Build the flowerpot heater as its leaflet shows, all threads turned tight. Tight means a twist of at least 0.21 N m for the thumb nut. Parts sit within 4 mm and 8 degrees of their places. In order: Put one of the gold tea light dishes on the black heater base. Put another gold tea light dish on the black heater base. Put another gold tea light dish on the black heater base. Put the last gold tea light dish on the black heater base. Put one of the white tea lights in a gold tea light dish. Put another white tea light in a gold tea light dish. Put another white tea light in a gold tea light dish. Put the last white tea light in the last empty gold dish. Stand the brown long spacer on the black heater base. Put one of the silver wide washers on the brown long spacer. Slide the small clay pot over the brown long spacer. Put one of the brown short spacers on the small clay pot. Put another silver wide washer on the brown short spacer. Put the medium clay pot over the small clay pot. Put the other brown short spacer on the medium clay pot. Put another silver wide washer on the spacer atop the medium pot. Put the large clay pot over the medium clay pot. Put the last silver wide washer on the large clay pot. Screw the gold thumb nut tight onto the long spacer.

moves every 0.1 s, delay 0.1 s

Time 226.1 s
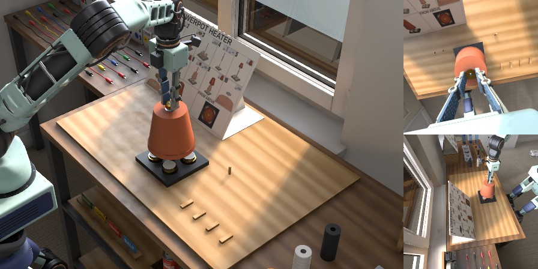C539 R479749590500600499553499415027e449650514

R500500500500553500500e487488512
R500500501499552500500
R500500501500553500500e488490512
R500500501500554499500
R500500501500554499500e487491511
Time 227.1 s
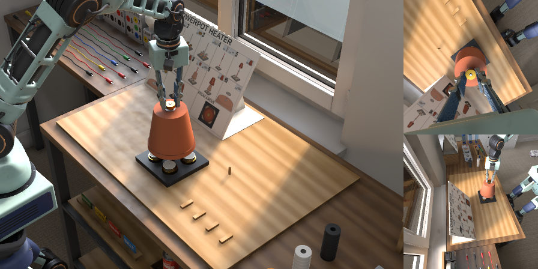C539 R479749590500600500401500486027e435639526

R500501501500550500500e491497509
R500500501499530500500
hold
R500500501500501499500
hold
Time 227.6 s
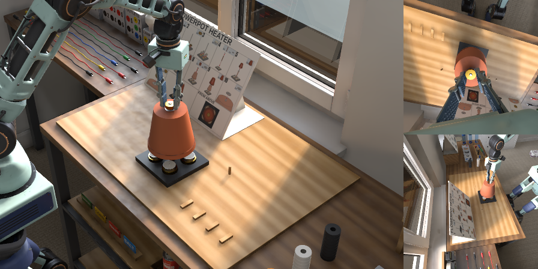C539 R479749590500600499406500534027e432638529

hold
R500500501500498500511
R500500501500493500500
R500501500500475500500
R500501499500457500500
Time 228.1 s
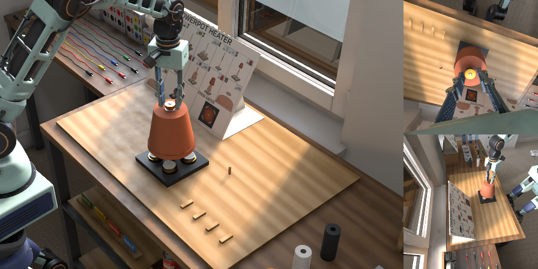C539 R479749591500600500402500518038e433639528

R500500499500448500500e512506489
R500500500500446500500
R501500500500448500500
R500500500500448500500e513508489
R500500500500447500500
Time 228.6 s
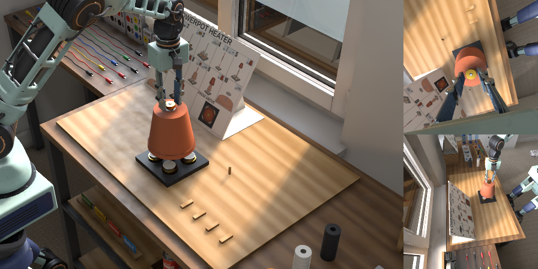C539 R479749590500600499430499429038e439642522

R500500499500446500500e514509488
R499500500499448500500
R500501500500448500500e514511489
R501500500500448501500
R500500499500448501500e514513489
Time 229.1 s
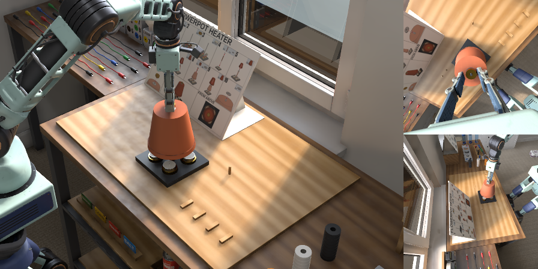C539 R479749590500600499522499402038e446647516

R500500500500447500500
R500501500500447500500e514514490
R500500500500448500500
R500500500500447500500e514516490
R500500500500447500500
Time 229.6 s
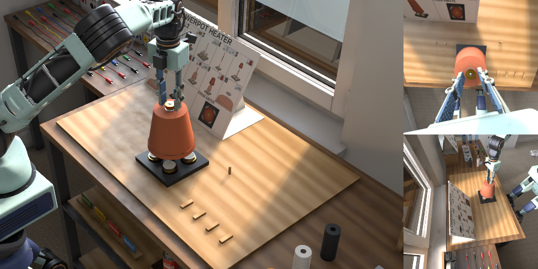C539 R479749590500600499594499466038e454655511

R500501500500448500500e513517492
R500500500500447500500
R500500500500448500500e512517494
R499500500500447500500
R500501499500448500500e511518495
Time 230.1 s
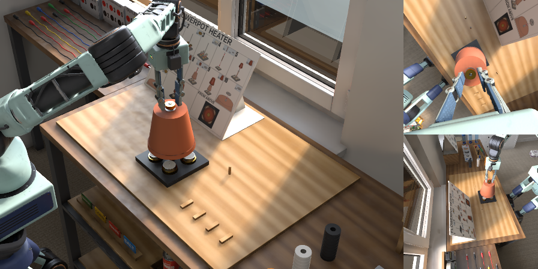C539 R479749590500600499580500560038e460664506

R500500500500447500500
R500500500500448500500e509517497
R500500500500447500500
R500501500500447500500e509518498
R500501500500448500500
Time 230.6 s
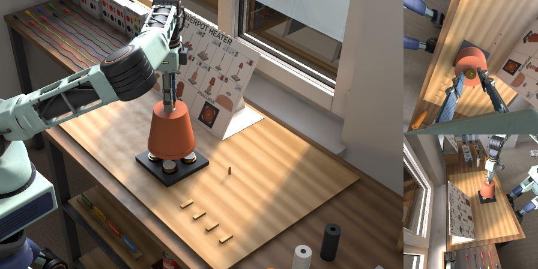C539 R479749590500600499493501600038e465673504

R500500500500451500483e507515499
R500500500500470500500
R500500500500495500500
R500500500500522500500
R500500500500542500500e494487501
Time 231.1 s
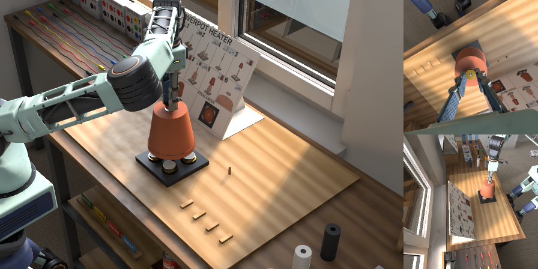C539 R479749590500600500463500593027e466676504

R500500500499551500491
R500500500499553500500e492484502
R500500500499552500500
R500500500499552500500e492484505
R500500500499554499500
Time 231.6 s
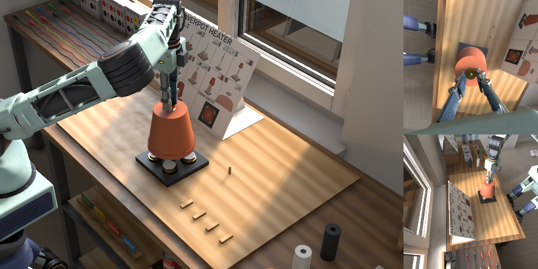C539 R479749590500600500556500583027e462667505

R500500500499552500500e490484506
R500500500500553500500
R500500500500553500500e489484507
R500500500499553500500
R500500500499552500500e489485508
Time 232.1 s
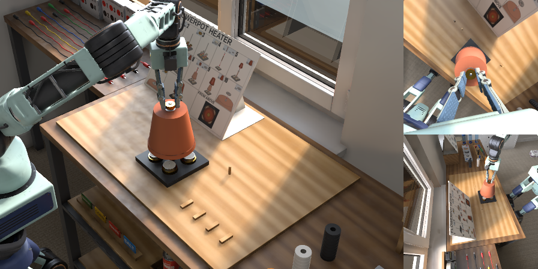C539 R479749590500600499600500499027e456658509

R500500500500552500500
R500500500500552499500e488485509
R500500500500553499500
R500500500500553500500
R500500500500553500500e487487511
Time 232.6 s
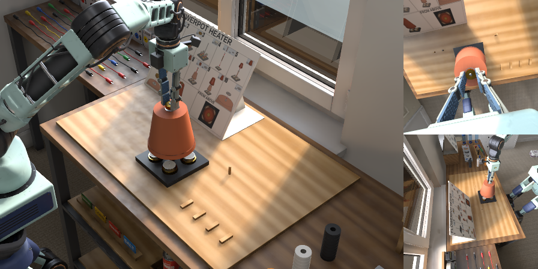C539 R479749590500600499553499415027e449650514

R500500500500552500500
R500500501500552500500e488489511
R500500501499553500500
R500500501499552500500e487491512
R500500501500550499500
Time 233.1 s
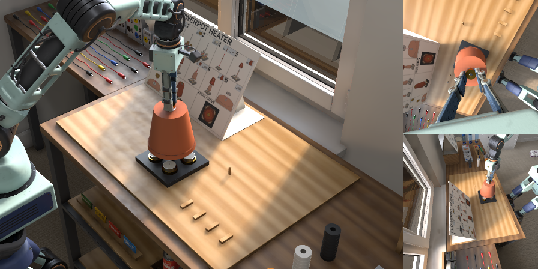C539 R479750590499600499459499409027e442644520

R500500501500541499500
R500500501500532500500e494496506
R500500501500527500500
R500500501500526500500
R500500501500526500500
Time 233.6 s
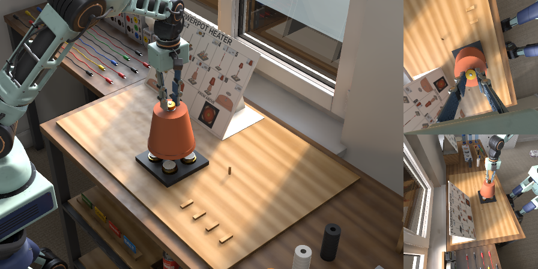C539 R479750590500600499414499449027e438641524

R500500501500527500500
R500500501500526500500e496498504
R500500501500525500500
R500500501500517500500
hold
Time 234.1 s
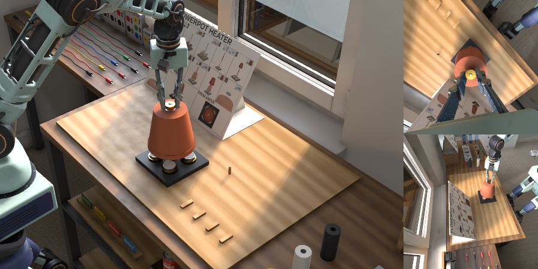C539 R479750590500600499401499489027e435640526

hold
hold
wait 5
R500500500500512499500
R500500501500523499500
R500500500500528500500
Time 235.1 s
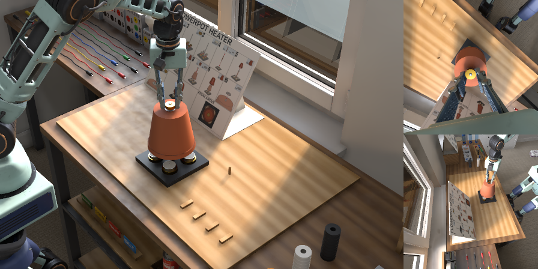C539 R479750591500600499400500506029e434639528

R500500499500526500500e497499503
R500500499500516500500
R500500499500506500500
hold
R500500500
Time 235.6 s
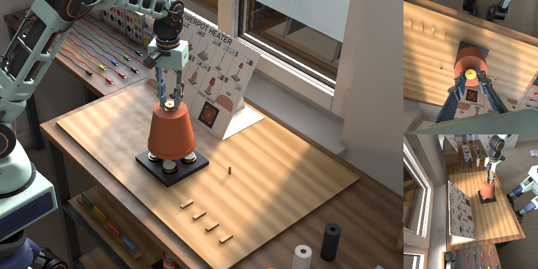C539 R479750590500600499405500531029e433639528

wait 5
R500500500500500500510
R500500500500500500509
hold
hold
R500500500500490500500
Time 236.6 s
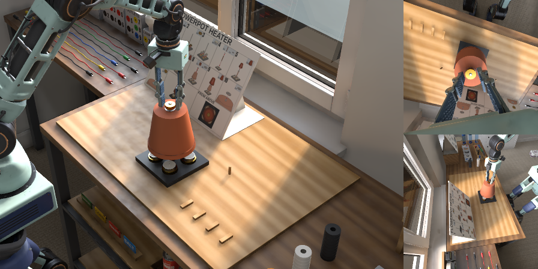C539 R479750590500600499405500531038e433639528

R500500500500470500500
R500500500500457500500
R500500500500452500500e512505490
R500501500500452500500
R500501499500453500500
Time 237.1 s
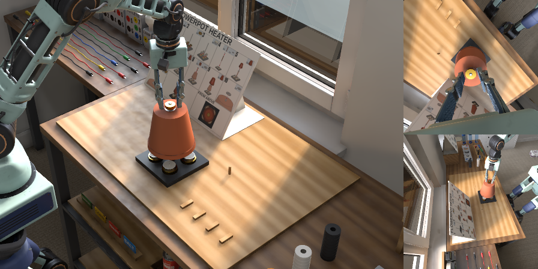C539 R479749590500600499406500467038e437640524

R500500500500462500500
R500499500500482500500e506505495
hold
hold
R500500500500500500484
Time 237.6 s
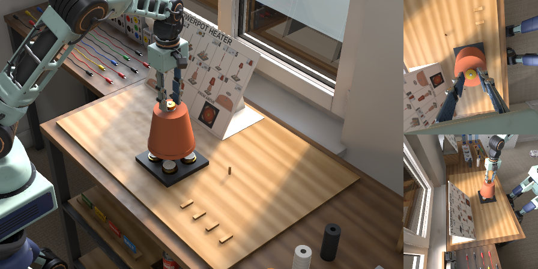C539 R479750590500600499428500431038e439642522

hold
hold
hold
hold
hold
R500500501500505500490
